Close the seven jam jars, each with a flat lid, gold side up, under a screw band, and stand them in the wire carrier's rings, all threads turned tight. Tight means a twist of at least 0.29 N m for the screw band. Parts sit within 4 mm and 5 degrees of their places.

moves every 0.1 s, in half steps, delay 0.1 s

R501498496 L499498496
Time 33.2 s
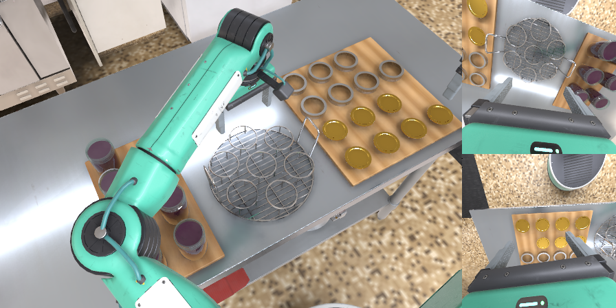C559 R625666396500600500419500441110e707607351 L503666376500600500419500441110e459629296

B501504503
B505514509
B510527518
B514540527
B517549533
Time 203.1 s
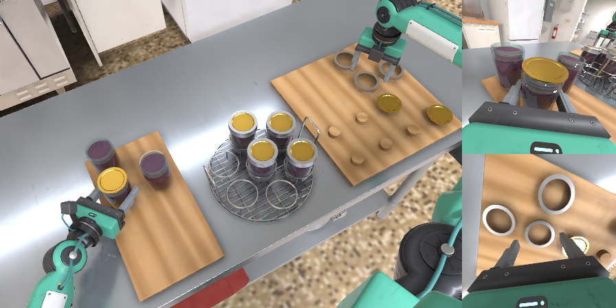C559 R594710445500600500586500450085e636638362 L430710358535524590593500464066e406691216

R501530496
R501536496
R501532498
R501524496
R499512496
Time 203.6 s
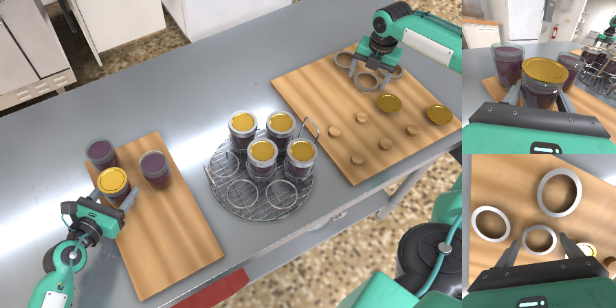C559 R595718444500600500587500450085e635639363 L430710358535524590593500464066e406691216

R499502498
hold
hold
R501498498502500501475
hold
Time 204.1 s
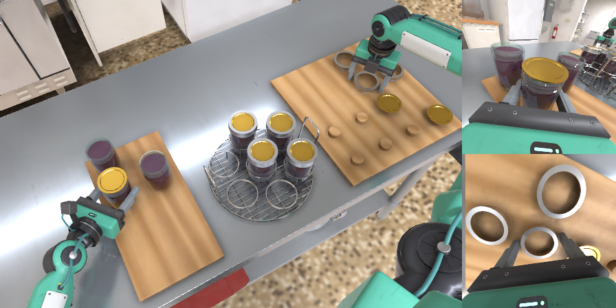C559 R594720444500600500587500450085e635639363 L430710358535524590593500464066e406691216

R501496496500500500500
hold
R499484498500498500500
R499460498500496500500
R485440487500488500500
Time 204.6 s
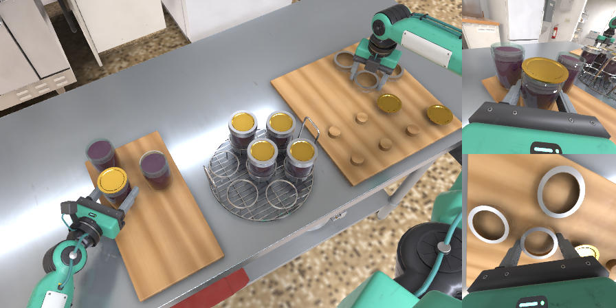C559 R594718444500600500587500451073e635639363 L430710358535524590593500464066e406691216

R459430471500480500500
R438428458500474500500
R425432450500470500500
R421440449500466500500
R418444448500466500500
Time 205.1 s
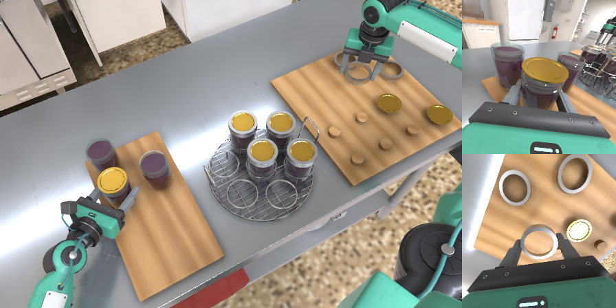C559 R580700435500600500596500471073e637637361 L430710358535524590593500464066e406691216

R414448445498466499500
R413456442498466499500
R411464443500466500500
R409470443499466502500
R407478440499464502500
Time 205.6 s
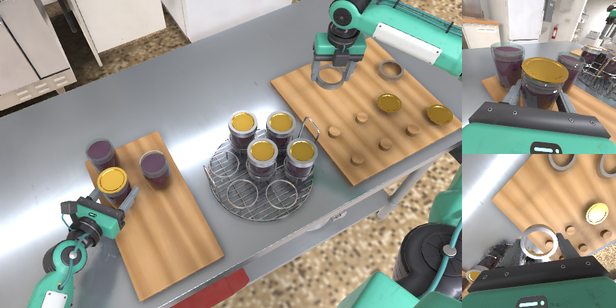C559 R556689421500600501600500503073e633638365 L430710358535524590593500464066e406691216

R407484440500466500500
R405490440500466500500e447506538
R405494440500466500500e440506538
R405496440500466500500e436506539
R405498440500466500500
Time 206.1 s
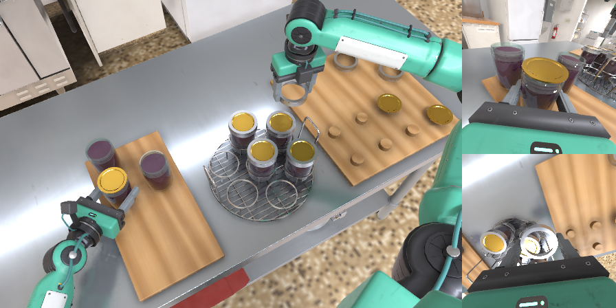C559 R531686405500600500594500535073e621640373 L430710358535524590593500464066e406690216

R405496440498466499500
R405498440498466499500
R405498440499466502500
R405498440501466502500e410506527
R405498440500466500500e407504524
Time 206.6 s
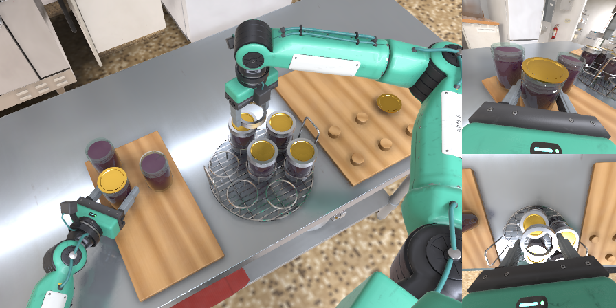C559 R505686389500600500578500563073e600643382 L430710358535524590593500464066e406691216

R405498440500466500500e402502520
R405498440500466500500
R407496440499466502500
R405498440499466502500
R405498440502466501500
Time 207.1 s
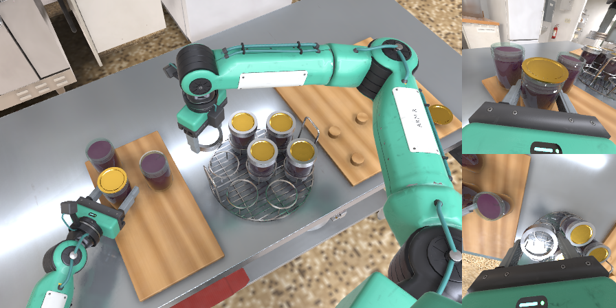C559 R479686374500600499554500584073e574644387 L430710358535524590593500464066e405690216

R405498440502466501500
R405498440499466502500e396498485
R407498442499468502500e400496480
R411496443500472500500e397498473
R423498449500478500500e414498474
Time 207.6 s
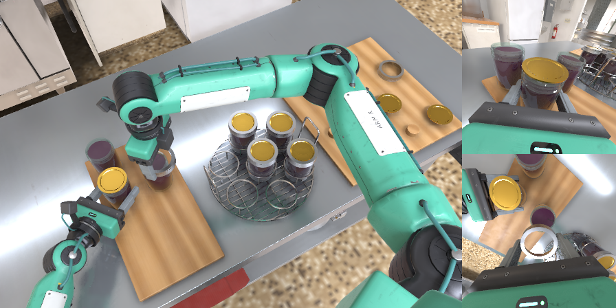C559 R454686358501600500525500597073e545644384 L430710358535524590593500464066e406690216

R441498461501484502500
R465498477501492502500
R486496490
hold
hold
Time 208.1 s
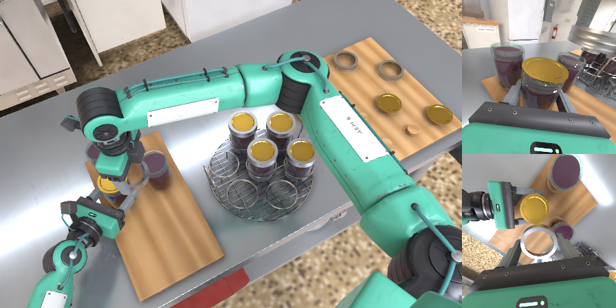C559 R443686351500600500516500599073e531643379 L430710358535524590593500464066e406690216

hold
R482504503501500504500
R463512505501500509500
R448520507502500513500
R443524508504500516500
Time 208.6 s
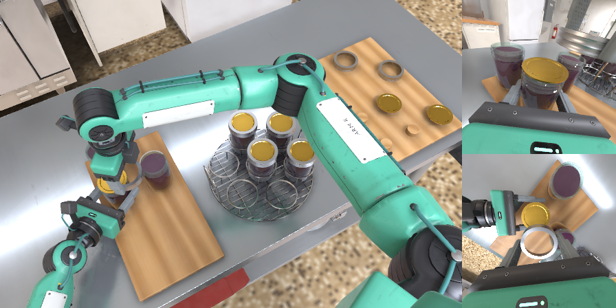C559 R437688352496600500515500599073e529644378 L430710358535524590593500464066e406690216

R455524505502500513500
R472524502503500511500
R489520501501500509500
R498512499
R498504499
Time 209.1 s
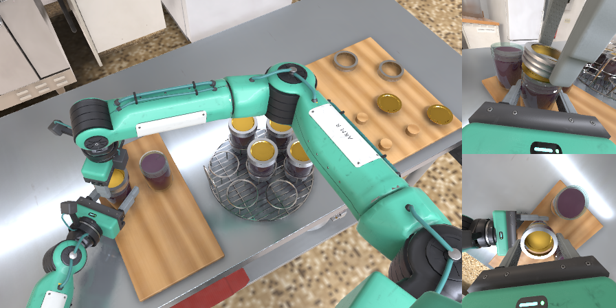C559 R429695353486599502515500599073e526648376 L430710358535524590593500464066e406690216

R496502499
R496502499501500498500
R499504498500500494500
R499504498499500489500
R501502498498500485500
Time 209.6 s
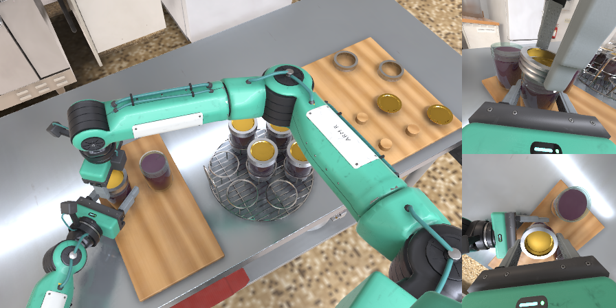C559 R428696353489599502515500599073e525649375 L430710358535524590593500464066e406690216

R502502499496500484500
R503502497498500487500
R502504499
R502504499501500498500
hold
